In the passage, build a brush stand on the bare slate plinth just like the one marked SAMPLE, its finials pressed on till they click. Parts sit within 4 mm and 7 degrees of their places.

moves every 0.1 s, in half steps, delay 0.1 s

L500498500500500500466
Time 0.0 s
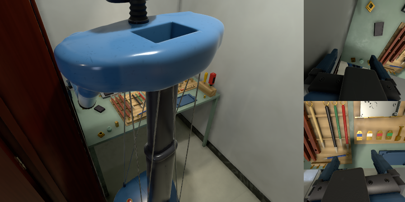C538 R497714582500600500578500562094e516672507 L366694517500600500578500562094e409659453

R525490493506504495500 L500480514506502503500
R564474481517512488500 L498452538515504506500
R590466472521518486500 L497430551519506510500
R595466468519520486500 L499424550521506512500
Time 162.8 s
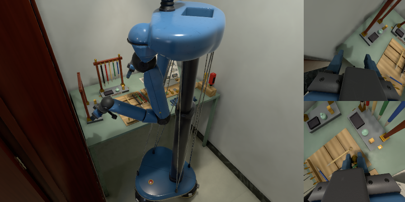C538 R443709608454588487488509599019e517681555 L410699466447575540550489586062e517679441

R419440461502478504500
R417442463502480504500
R417444463504482502500
R417444461504482502500
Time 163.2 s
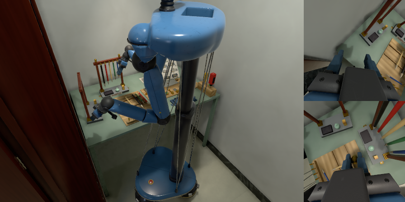C538 R422694598454587481470506595019e502677563 L410699466447575540550489586062e517679441

R417444461504486502500
R417446461504488500500
R417448461504490500500
R415448463504492498500
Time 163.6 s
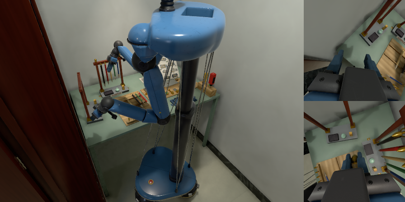C538 R404682590457588479460502592019e486670567 L410699466447575540550489586062e517679441

R416448465504494498500
R416450465506496497500
R415450463506500495500
R416450465505502493500
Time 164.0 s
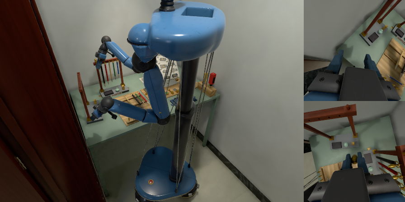C538 R384671582460590480457500590020e469659567 L410699466447575540550489586062e517679441

R414454465505504493500
R412458465507506491500
R416466465509508487500
R424480464509508487500
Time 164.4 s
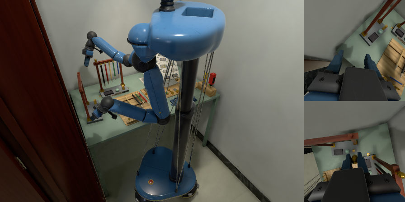C538 R365662574466593486460500591019e451641563 L410699466447575540550489586062e517679441

R440510466507508487500
R459538472505506489500
R480548484501502494500
R496542496
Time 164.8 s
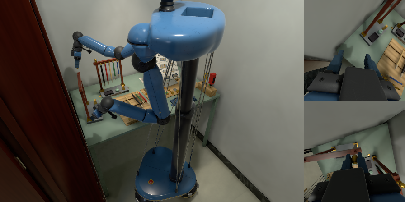C538 R353666567475597491464499593020e444630559 L410699466447575540550489586062e517679441

R500524502
R502508504
hold
hold
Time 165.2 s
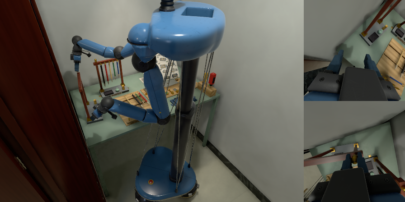C538 R353670567475596491464500593019e444631559 L410699466447575540550489586062e517679441

R500500498
hold
R500502500
R500504504
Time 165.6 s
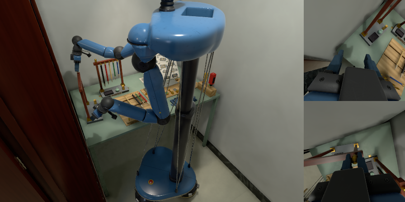C538 R353670567475597491464500593019e444631559 L410699466447575540550489586062e517679441

R500506504
R498508502
R500508500
R500508500
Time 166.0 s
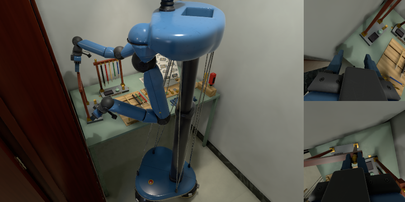C538 R353672567475597491464500593020e444631559 L410699466447575540550489586062e517679441

R500512500
R502514500
R502518500
R500522500
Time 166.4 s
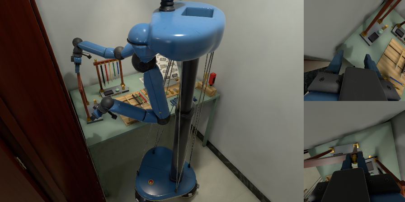C538 R353675567475597491464500593019e445632559 L410699466447575540550489586062e517679441

R502526500
R502534500
R500538500
hold
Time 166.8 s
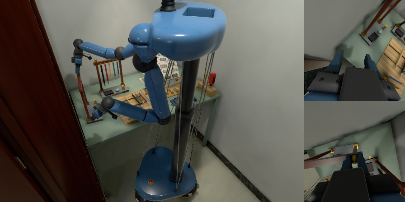C538 R353676567473596491464499593020e445632559 L411698465447574540550489586062e518678441

hold
hold
hold
hold
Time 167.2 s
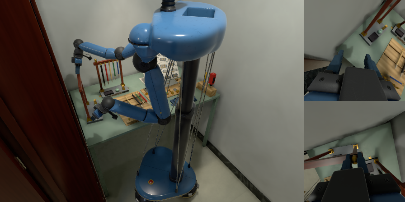C538 R352676567473596491464499593020e445632559 L411698466447574540550489586062e517679441

R502522500
R502510502
R500500502
R500492500
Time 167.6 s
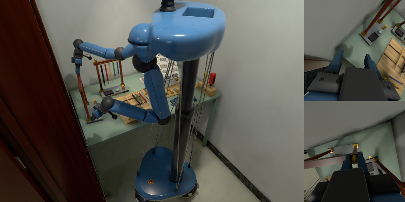C538 R353676567475596491464499593020e445633559 L410699466447575540550489586062e517679441

R500488498
R502484498
hold
hold
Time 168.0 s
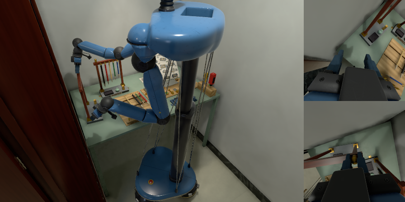C538 R353674567475597491464499593020e445632559 L410698466447575540550489586062e517679441

hold
hold
R500502500
R502506500
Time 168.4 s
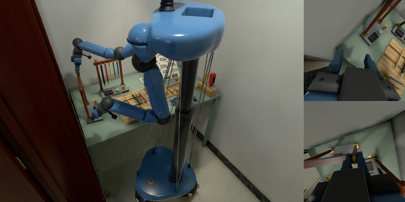C538 R353675567475597491464499593020e445632559 L410699466447575540550489586062e517679441

R502506500
R502504500
hold
hold
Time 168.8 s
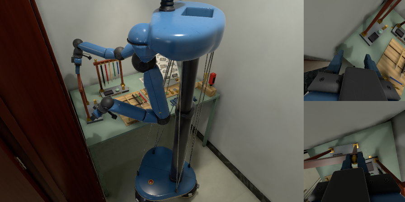C538 R353676567475597491464499593020e445632559 L410699466447575540550489586062e517679441

hold
hold
hold
R502496498
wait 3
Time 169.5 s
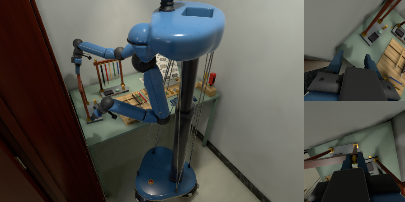C538 R353676567475597491464499593020e445632559 L410699466447575540550489586062e517679441

R500498500500500500512
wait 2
R502498498
hold
R502500500
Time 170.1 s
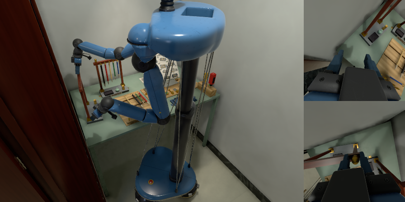C538 R353676567475596491464499593032e445632559 L410699466447575540550489586062e517679441

R502494502
R502482502
R504470502
R506458501
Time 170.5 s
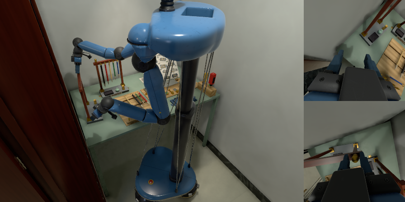C538 R353672567475596491464499593032e445632559 L410699466447575540550489586062e517679441

R515454510504504500500
R531456529510512503500
R551476539515518504500
R569502539515522504500
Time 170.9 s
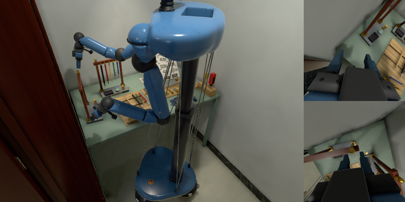C538 R360663572473596500472492596032e448638559 L410699466447575540550489586062e517679441

R580530534510522501500
R583550523501518494500
R578566516495512489500
R570578513491508487500
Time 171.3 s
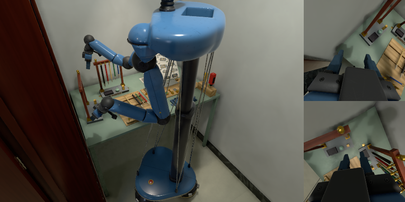C538 R377673578476597506484490598032e460653559 L410698466447575540550489586062e517679441

R562584517487506487500
R557584522487504487500
R551584527487504489500
R550582531489506493500
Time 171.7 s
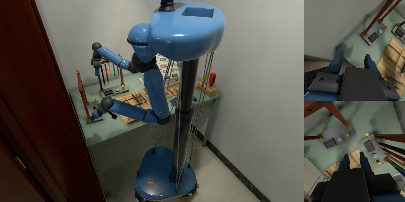C538 R390692582484599497488502599032e470662562 L410699466447575540550489586062e517679441

R552580537493508495500
R553576541493510495500
R555572546496514496500
R558566550498516498500
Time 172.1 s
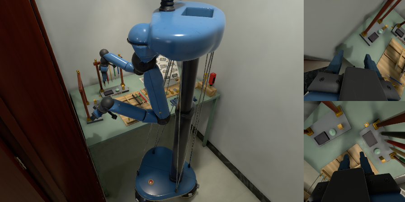C538 R401709592488599493496507600032e480668564 L410699466447575540550489586062e517679441

R560560554502518500500
R564552555504520500500
R571542557504522500500
R577530558506524501500
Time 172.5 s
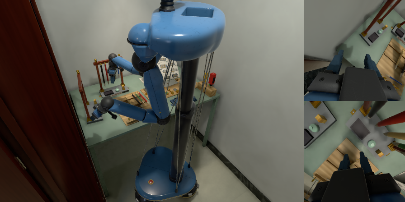C538 R416721604487599496511506599032e491673565 L410699466447575540550489586062e517679441

R561518546506520501500
R530506521
hold
R498500498500500500500
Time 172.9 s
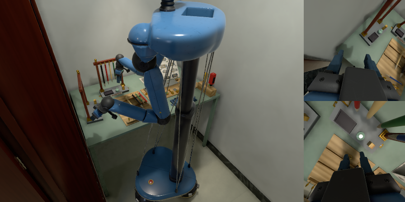C538 R424723610486599499520503598032e497675564 L410698466447575540550489586062e517679441

hold
hold
hold
hold
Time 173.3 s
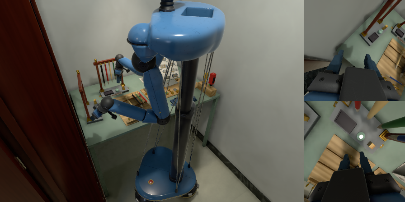C538 R424723610486599499520503598032e497675564 L410699466447575540550489586062e517679441

B497497500
R500500500 B493492501
B487487501
B482482500
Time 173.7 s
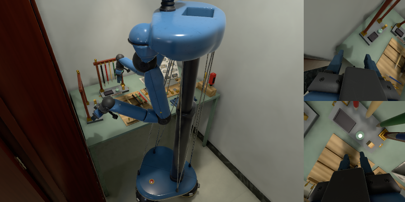C538 R427723611486599500520503598032e501675566 L413699467447575540550489586062e521679443

B478477500
B474473501
B471470501
B469467501
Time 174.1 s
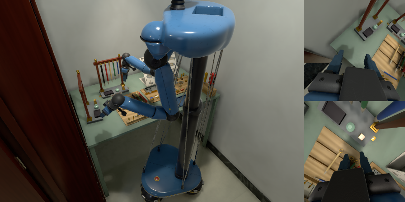C538 R441723619486599499519503598032e515675574 L428699475447575540550489586062e535679451

B467466501
B466465501
B467466501
B468466501
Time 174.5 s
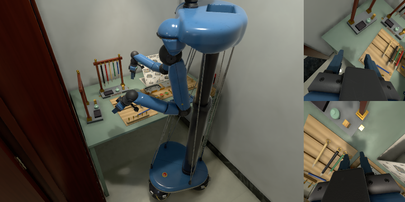C538 R457723628486599499519503598032e528675582 L444699484447575540549489586062e549679459

B469468501
B471471501
B475475501
B479478501
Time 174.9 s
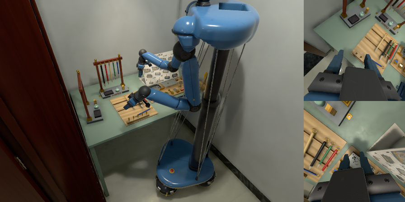C538 R475723638486599499519504598032e549675593 L463698494446575540549489587062e570679470

B484483501
B489488500
B494493500
hold
